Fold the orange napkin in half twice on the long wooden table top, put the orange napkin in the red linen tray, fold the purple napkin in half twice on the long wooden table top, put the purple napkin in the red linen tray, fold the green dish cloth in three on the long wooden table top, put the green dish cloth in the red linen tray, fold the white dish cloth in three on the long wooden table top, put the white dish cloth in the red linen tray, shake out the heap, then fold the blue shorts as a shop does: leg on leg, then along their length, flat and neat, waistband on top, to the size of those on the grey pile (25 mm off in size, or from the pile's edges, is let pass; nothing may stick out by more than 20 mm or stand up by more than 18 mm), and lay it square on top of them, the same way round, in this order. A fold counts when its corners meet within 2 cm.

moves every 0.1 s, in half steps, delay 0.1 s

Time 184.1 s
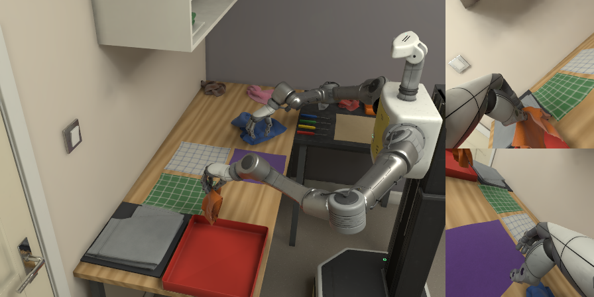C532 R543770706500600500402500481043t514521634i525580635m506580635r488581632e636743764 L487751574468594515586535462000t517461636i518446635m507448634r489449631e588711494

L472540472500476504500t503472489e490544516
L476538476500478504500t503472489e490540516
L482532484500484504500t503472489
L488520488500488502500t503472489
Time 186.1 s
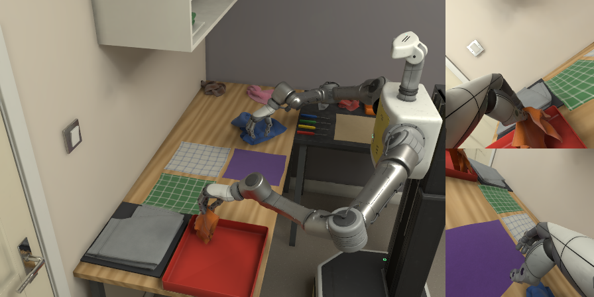C532 R543770706500600500402500481043t514521634i525580635m506580635r488581632e636743764 L486767567459590510588543479000t517461636i518446635m507448634r489449631e593729494

L530526496500500502500t503472489
L532524494t503472489
L532524492t503472489
L532522492t503472489
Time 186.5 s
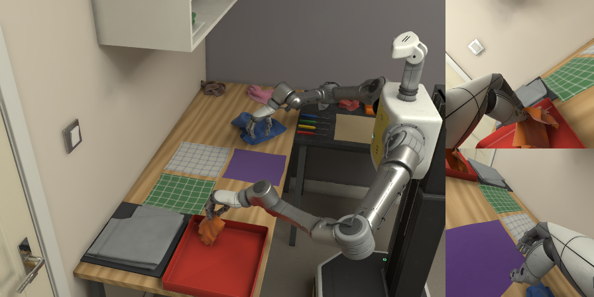C532 R543770706500600500402500481043t514521634i525580635m506580635r488581632e636743764 L492773566458590510588543479000t517461636i518446635m507448634r489449631e598733492

L532522494t503472489
L534522494t503472489
L534522492t503472489e520506490
L532522492t503472489
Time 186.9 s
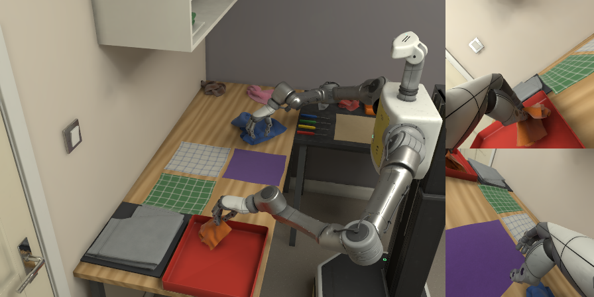C532 R543770706500600500402500481043t514521634i525580635m506580635r488581632e636743764 L499778564458590510588544479000t517461636i518446635m507448634r489449631e603735489

L532522494500500498500t503472489
L532522494500500496500t503472489
L530522492500500494500t503472489
L532522492498500494500t503472489
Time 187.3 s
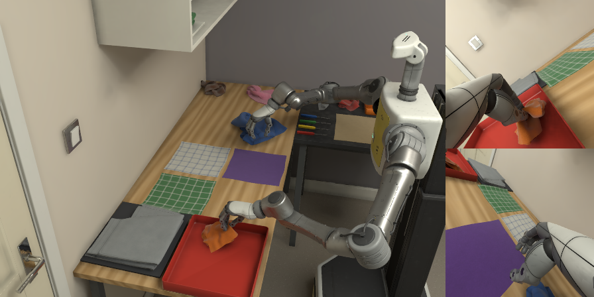C532 R543770706500600500402500481043t514521634i525580635m506580635r488581632e636743764 L505783562460591510589541479000t517461636i518446635m507448634r489449631e608737487

L532522494498500496500t503472489
L532522494498500496500t503472489
L530522494500500494500t503472489
L530524492500500492500t503472489
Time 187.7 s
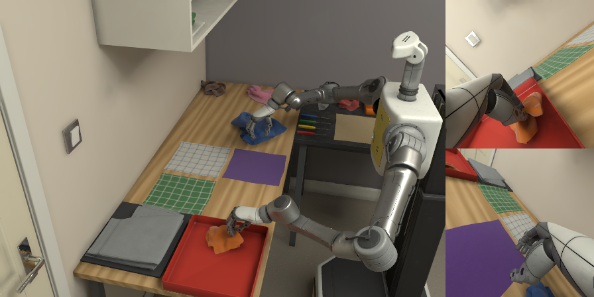C532 R543770706500600500402500481043t514521634i525580635m506580635r488581632e636743764 L511788561463593509590538478000t517461636i518446635m507448634r489449631e611737485

L528522492498500492500t503472489
L526520494498500492500t503472489
L524518496498500492500t503472489
L518516496498500494500t503472489
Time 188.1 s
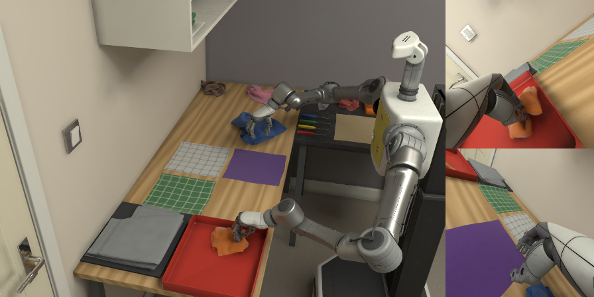C532 R543770706500600500402500481043t514521634i525580635m506580635r488581632e635743764 L517793559469595508592532478000t517461636i518446635m507448634r489449631e613737484

L512510498498500496500t503473489
Lt503473489
Lt503473489
L502498500t503472489
Lt503472490
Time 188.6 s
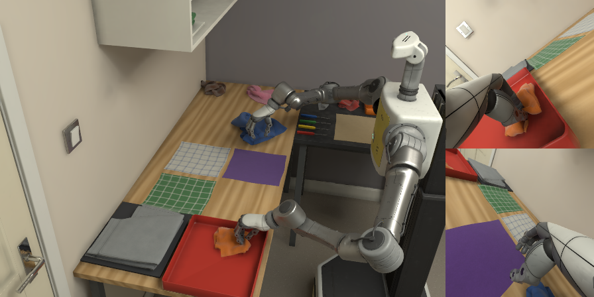C532 R543770706500600500402500481043t514521634i525580635m506580635r488581632e635743764 L518795559470595507593531478000t517461636i518446635m507448634r489449631e614737484

Lt503472490
L500492500t503472489
L498484500500500498500t503473489
L496474502500500496500t503473489e480468498
L492464502498500494500t503473489e474458498
L490456502498500492500t503473490
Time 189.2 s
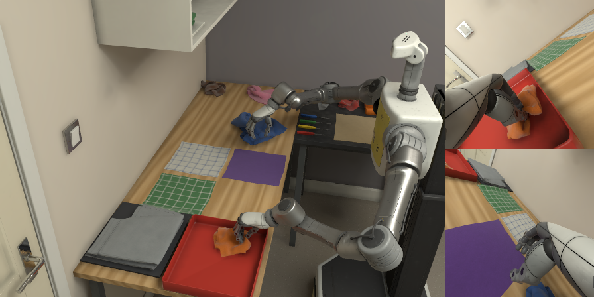C532 R543770706500600500402500481043t514521634i525580635m506580635r488581632e635743764 L517791559472596507593529478000t517461636i518446635m507448634r489449631e611731483

L490450500498500490500t503472490
L494450502498500490500t503472490
L496452500496500490500t503473489
L496454500496500486500t503473489
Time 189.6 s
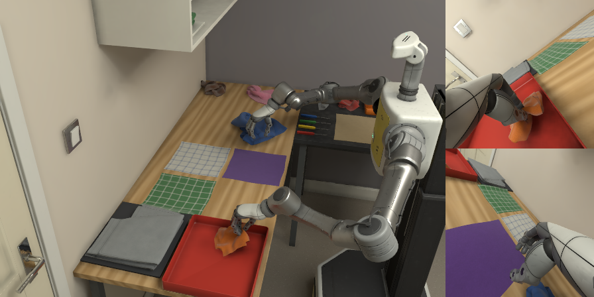C532 R543770706500600500402500481043t514521634i525580635m506580635r488581632e635743764 L516782559479598505595522477000t517461636i518446635m507448634r489449631e606721483

L496456500496500482500t503473489
L498458500496500480500t503473490
L500458498494500480500t503473490
L500460498494502480500t503473490
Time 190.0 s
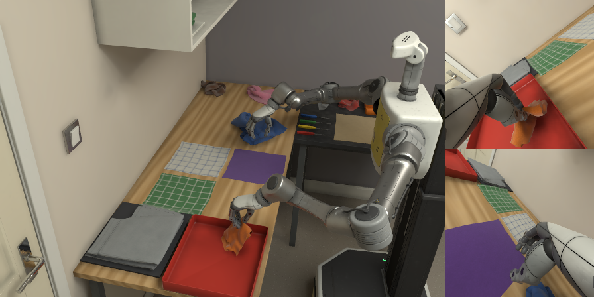C532 R543770706500600500402500481043t514521634i525580635m506580635r488581632e635743764 L515773559491600502597509477000t517461636i518446635m507448634r489449631e601711484

L500462498496500480500t503473490
L502464496496500480500t503473490
L502466496494500480500t503473490
L502470496494500480500t503473490
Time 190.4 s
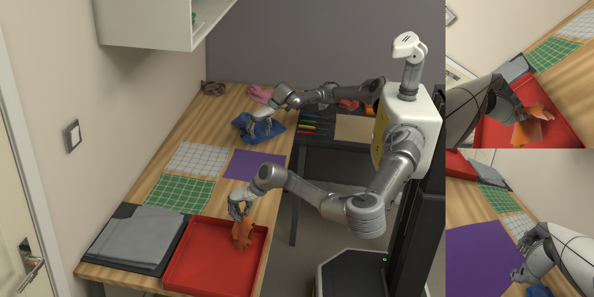C532 R543770706500600500402500481043t514521634i525580635m506580635r488581632e635743764 L516766558506600499597494476000t517461636i518446635m507448634r489449631e597704487

L504474498496500482500t503473490
L506478496496500484500t503473490
L506484496496500488500t503473490
L506490498t503473490
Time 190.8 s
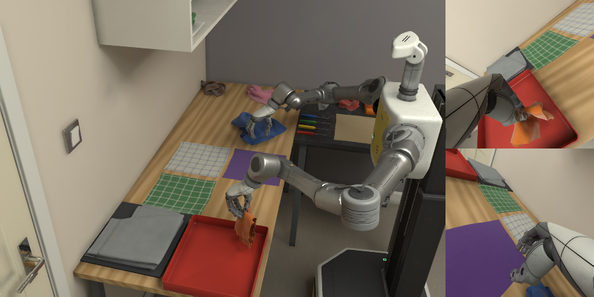C532 R543770706500600500402500481043t514521634i525580635m506580635r488581632e636743764 L517761557519598496595481477000t517461636i518446635m507448634r489449631e594700489

L504494500500500498500t503473490
Lt503473490
Lt503473490
Lt503473490
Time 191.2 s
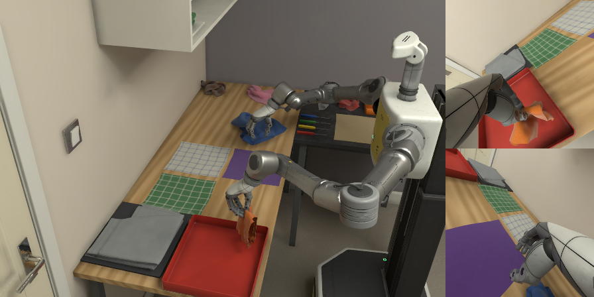C532 R543770706500600500402500481043t514521634i525580635m506580635r488581632e636743764 L517760557521598496595479477000t517461636i518446635m507448634r489449631e594700489

Lt503473490
Lt503473490
L502500498t503473490
Lt503473490
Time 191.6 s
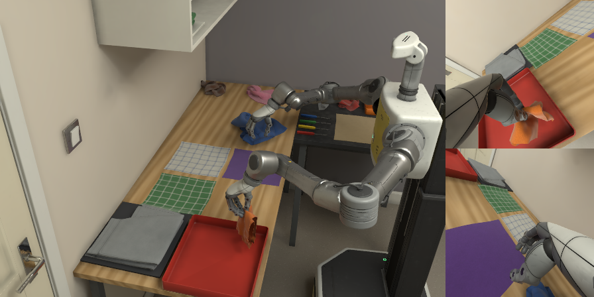C532 R543770706500600500402500481043t514521634i525580635m506580635r488581632e636743764 L517761557520598496595479477000t517461636i518446635m507448634r489449631e594700489

Lt503473490
Lt503473490
Lt503473490
Lt503473490
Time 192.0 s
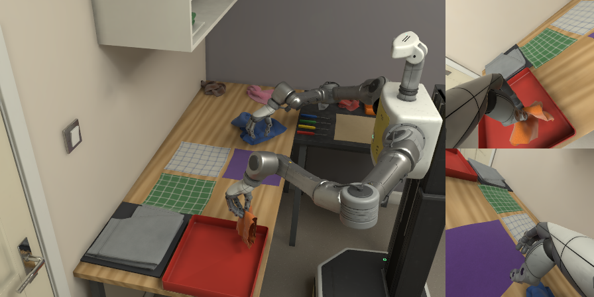C532 R543770706500600500402500481043t514521634i525580635m506580635r488581632e636743764 L517761557520598496595479477000t517461636i518446635m507448634r489449631e594700489

Lt503473490
Lt503473490
L500500500498500498500t503473490e490496508
L496504502498500494500t503473490
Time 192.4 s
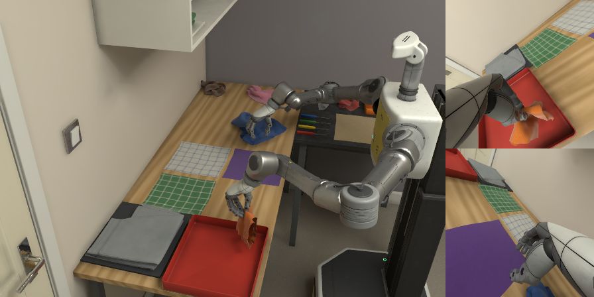C532 R543770706500600500402500481043t514521634i525580635m506580635r488581632e635743764 L517761557521598495595479477000t517461636i518446635m507448634r489449631e594700489

L488508504498500492500t503473490
L484516506498500488500t503473490
L478522506496500484500t503473490
L474526506494500482500t503473490
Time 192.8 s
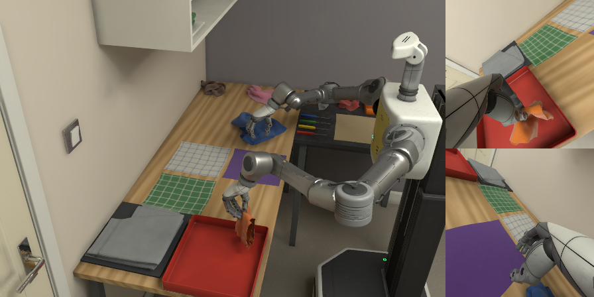C532 R543770706500600500402500481043t514521634i525580635m506580635r488581632e635743764 L514764557528596494593471477000t517461636i518446635m507448634r489449631e588702494

L474526508496500484500t503473490
L474526508498500490500t503473490
L474526506498500494500t503473490
L474526506498500496500t503473490
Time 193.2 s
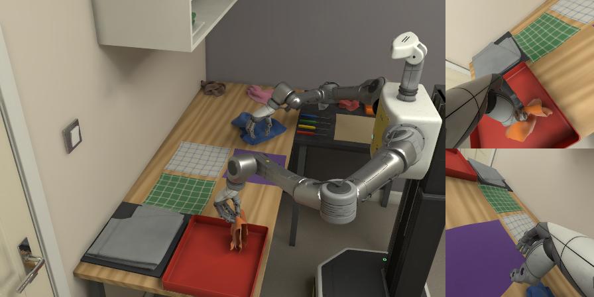C532 R543770706500600500402500481043t514521634i525580635m506580635r488581632e635743764 L509770559538592492589461478000t517461636i518446635m507448634r489449631e580706501

L472526506498500498500t503473490
R502498500 L472528506498500498500t503473490
L472528506t503473490
L472526508t503473490
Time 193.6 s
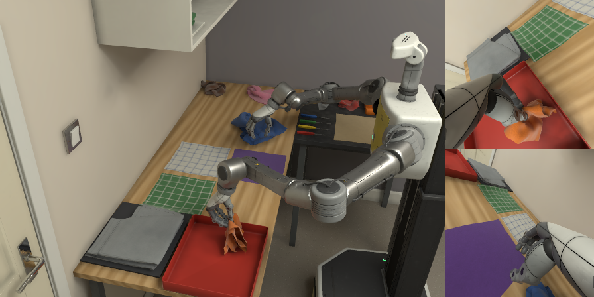C532 R543770706500600500402500481043t514521634i525580635m506580635r488581632e635743764 L502776560541591490588458479000t517461636i518446635m507448634r489449631e575710507

L472526506500500500500t503473490
L474526506t503473490
L474524506500500502500t503473490
L472524506t503473490
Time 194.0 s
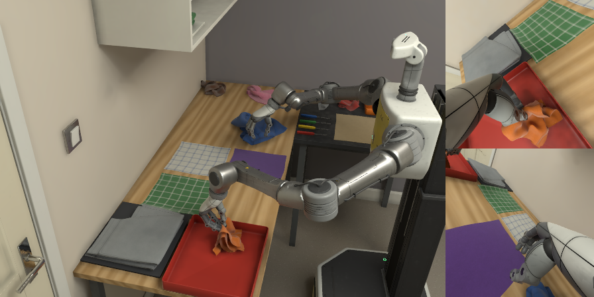C532 R543770706500600500402500481043t514521634i525580635m506580635r488581632e635743764 L496782561542590491588457479000t517461636i518446635m507448634r489449631e572714513

L472524508t503473490
L472526508500500504500t503473490
L472526506t503473490
L474526506500500504500t503473490
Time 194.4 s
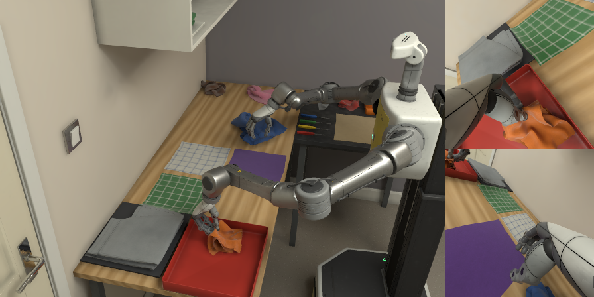C532 R543770706500600500402500481043t514521634i525580635m506580635r488581632e635743764 L489788563541591491588458478000t517461636i518446635m507448634r489449631e568718520

L474522506500500506500t503473490
L476520504500500506500t503473490
L480518504t503473490
L486514502500500504500t503473490
